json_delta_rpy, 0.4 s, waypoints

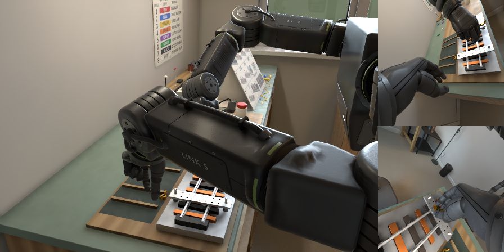R 387 111 100, 0 0 -100, -45 89 0, 6, tips 13 30 104, 20 48 105, 5 48 105, -8 36 47, -18 35 43. L 453 302 172, 0 0 -100, -58 82 1, 16, tips 13 -25 105, 20 -53 105, 5 -53 105, -9 -34 55, -18 -33 50. Base. Camera 248 750 514, 27 -87 -41, -96 -30 0

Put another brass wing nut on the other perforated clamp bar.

{"right": {"position": {"x": -39.0, "y": 25.9, "z": -18.9}, "rotation": {"roll": 0.3, "pitch": 0.1, "yaw": 8.5}, "grip": 0.00, "thumb": {"thumb_x": 1.0, "thumb_y": 7.0, "thumb_z": -2.0}, "index": {"index_x": -1.0, "index_y": -5.0, "index_z": -2.0}, "middle": {"middle_x": 0.5, "middle_y": -3.5, "middle_z": -1.5}, "ring": {"ring_x": -0.1, "ring_y": 0.2, "ring_z": -0.2}, "little": {"little_x": 0.3, "little_y": 0.0, "little_z": 0.0}}, "left": {"position": {"x": 0.0, "y": 0.2, "z": 0.0}, "thumb": {"thumb_x": 0.1, "thumb_y": 0.0, "thumb_z": 0.0}, "index": {"index_x": 0.1, "index_y": 0.4, "index_z": 0.3}, "middle": {"middle_x": 0.0, "middle_y": -0.5, "middle_z": 0.3}, "ring": {"ring_x": 0.0, "ring_y": 0.0, "ring_z": -0.8}, "little": {"little_x": -0.1, "little_y": 0.0, "little_z": -0.3}}, "base": {"forward": 0.0, "left": 0.1, "turn_left": 0.0}}
